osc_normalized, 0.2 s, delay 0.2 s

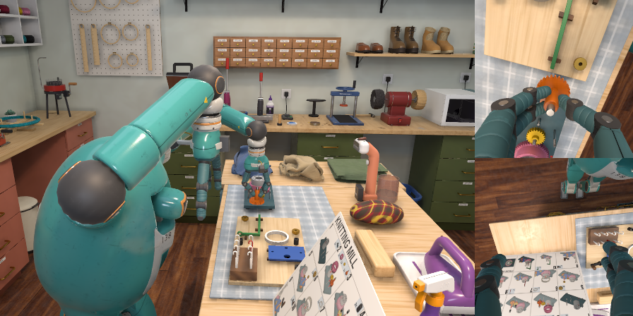R 307 -257 1218, 0 0 -100, 0 100 0, 126, tips 0 -75 146, 12 74 147, -12 74 147. L 389 317 991, 2 1 -100, -97 -24 -2, 7, tips 0 13 145, 12 -12 146, -12 -12 146. Base. Camera 435 -989 1540, -9 95 -30, 100 9 1

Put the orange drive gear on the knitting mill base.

[0.000, 0.000, 0.000, 0.000, 0.000, 0.000, -1.00, 0.000, 0.000, 0.000, 0.000, 0.000, 0.000, 0.000, 0.000, 0.000, 0.004, 0.229, -0.020, 0.003, -0.004, 0.000, 1.00, 0.000, 0.000, 0.000, 0.000, 0.000, 0.000, 0.000, 0.000, 0.000, 0.000, 0.000, 0.000]
